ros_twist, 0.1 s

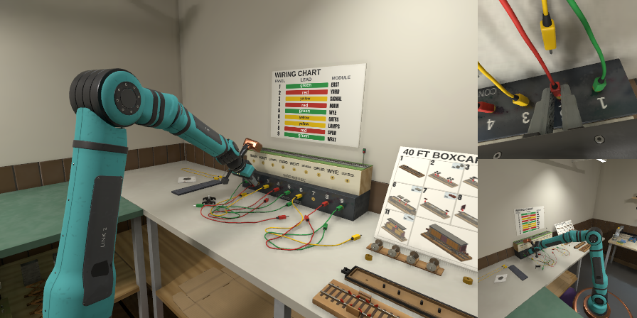R 829 -245 52, 59 -38 -71, 54 84 0, 11. Camera -335 -447 417, 95 22 -21, 22 -97 0

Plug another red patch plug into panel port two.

twist: {linear: {x: 0.017, y: -0.012, z: -0.003}, angular: {x: 0.00, y: 0.00, z: 0.00}}
gripper: {position: 0.000}
